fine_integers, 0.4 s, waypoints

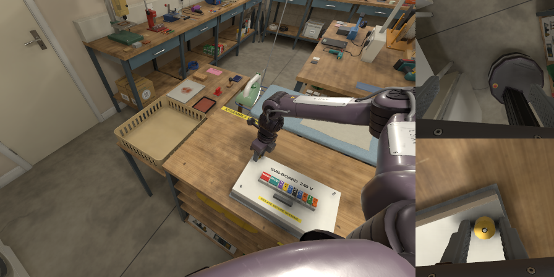R 483 -403 947, 0 0 -100, 35 -93 0, 34. L 367 430 1220, 0 0 -100, 22 -98 0, 110. Base. Head -21 49. Camera 129 -27 1596, 61 -23 -75, -35 -94 0
48267,-40252,94675,-30871,-5663,63,3427,36709,43039,122038,31214,3440,-37,11000,0,0,0,-3594,8505

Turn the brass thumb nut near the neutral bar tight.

48330,-40200,94732,-27050,-15979,-6,1527,36719,43025,122058,31212,3438,-38,11000,-12,-12,1,-3591,8505
